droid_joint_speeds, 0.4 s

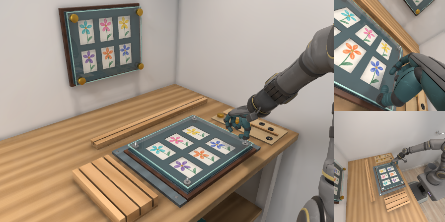R joints 61 21 13 109 43 27 -74, 413 -302 75, 0 0 -100, 98 -20 0, 17, tips 14 19 90, 14 60 91, 5 37 62. Torso joints 532. Base. Camera 48 335 511, 64 -62 -45, -68 -73 2

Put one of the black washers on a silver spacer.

[0.00, 0.00, 0.00, 0.00, 0.00, 0.00, 0.00, 0.79, 0.000, 0.000, 0.000, 0.000, 0.000, 0.000, 0.000, 0.000, 0.000, 0.000, 0.042, -0.280, 0.000]
